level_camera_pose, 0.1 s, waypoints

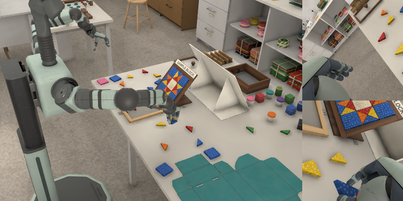R 106 1015 1272, 0 100 0, 51 0 86, 9, tips 13 24 104, 13 55 105, 6 37 56, -8 35 50. L -306 878 1831, -1 100 0, -79 -1 -62, 81, tips 13 10 103, 18 -89 104, 3 -89 105, -11 -90 102. Base. Camera 1929, 0 57 82, 100 0 0
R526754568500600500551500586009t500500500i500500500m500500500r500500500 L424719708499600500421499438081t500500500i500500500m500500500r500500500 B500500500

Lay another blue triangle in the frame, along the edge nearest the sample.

R518754586501600500576499565000t500504499i500496499 L424720708499600500421500439081 B501499500
